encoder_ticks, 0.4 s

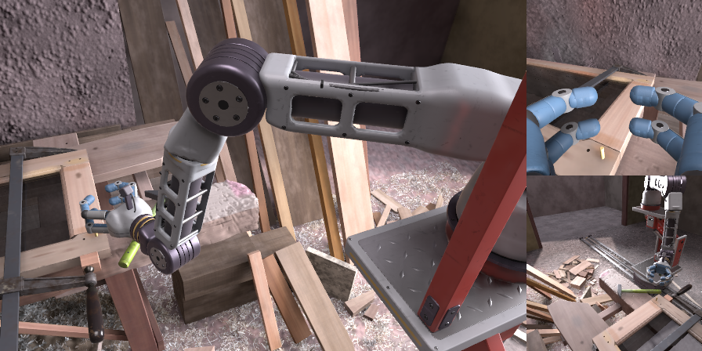R joints -55 84 85 30 -75 84, 743 553 144, 89 44 -9, 44 -90 0, 29, tips 18 -23 131, 18 23 131, -18 23 131, -18 -23 131. Torso joints 532. Base. Camera -66 549 819, 70 -34 -63, -41 -91 5
1422,3002,3010,2388,1200,3004,29,18,-23,131,18,23,131,-18,23,131,-18,-23,131,532,0,0,2048

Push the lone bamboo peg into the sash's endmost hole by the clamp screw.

1419,2997,3020,2392,1194,3005,30,18,-22,131,18,23,131,-18,22,130,-18,-23,131,532,0,0,2048
